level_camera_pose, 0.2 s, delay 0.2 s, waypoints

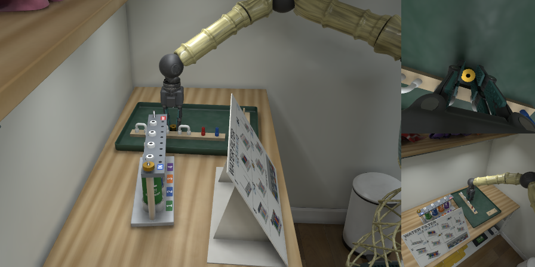R -106 730 1412, 0 100 -1, 100 0 -4, 25. Base. Camera 1557, 0 48 88, 100 0 0
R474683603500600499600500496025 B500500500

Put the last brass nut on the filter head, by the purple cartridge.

R473671600499600499600500496000
